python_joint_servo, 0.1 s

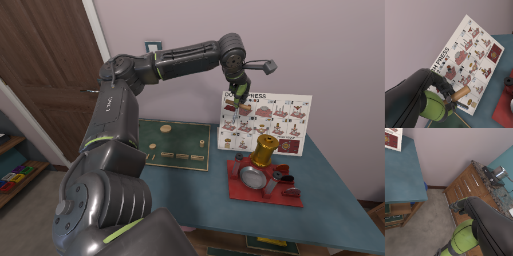R joints 61 69 -34 127 -111 95 -133, 423 -295 251, 0 0 -100, 100 0 0, 96, tips 15 -12 123, 21 106 124, 4 106 125, -13 107 122, -28 104 102. L joints 123 62 -106 100 78 -77 51, 526 342 300, 0 0 -100, -97 -23 0, 10, tips 15 -35 124, 23 -60 125, 7 -60 125, -10 -42 56, -22 -42 51. Torso joints 412. Base. Head 51 38. Camera 77 68 573, 50 61 -62, 77 -63 0
right.servo_j([1.061, 1.197, -0.592, 2.221, -1.930, 1.662, -2.325])
right.gripper.move(0.096)
right.move_thumb(0.015, -0.012, 0.123)
right.move_index(0.021, 0.106, 0.124)
right.move_middle(0.004, 0.106, 0.125)
right.move_ring(-0.013, 0.107, 0.122)
right.move_little(-0.028, 0.104, 0.102)
left.servo_j([2.152, 1.088, -1.851, 1.754, 1.370, -1.343, 0.896])
left.gripper.move(0.010)
left.move_thumb(0.015, -0.035, 0.124)
left.move_index(0.023, -0.060, 0.125)
left.move_middle(0.007, -0.060, 0.125)
left.move_ring(-0.010, -0.042, 0.056)
left.move_little(-0.022, -0.042, 0.051)
torso.move(0.412)
base.move(0.000, 0.000, 0.000)
head.move(0.886, 0.665)

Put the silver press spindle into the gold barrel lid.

right.servo_j([1.058, 1.200, -0.591, 2.223, -1.930, 1.659, -2.324])
left.servo_j([2.204, 0.875, -1.864, 1.711, 1.353, -1.586, 1.341])
left.gripper.move(0.000)
left.move_thumb(0.017, -0.054, 0.116)
left.move_index(0.022, -0.049, 0.121)
left.move_middle(0.006, -0.051, 0.120)
left.move_ring(-0.011, -0.043, 0.056)
left.move_little(-0.021, -0.042, 0.051)
